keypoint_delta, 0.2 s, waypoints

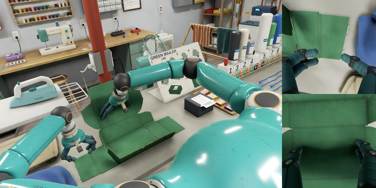R -173 548 826, -27 85 45, -85 1 -53, 126, tips 0 -75 145, 12 73 147, -12 74 147. L -306 618 604, 4 99 16, -84 12 -53, 50, tips 0 36 136, 12 -31 131, -12 -31 131. Base. Camera 674, -5 49 87, 100 9 0

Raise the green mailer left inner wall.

R492511512500500499500500499i500500501m500500500 L497500488517502497500498504t500501500i500500499m500500499
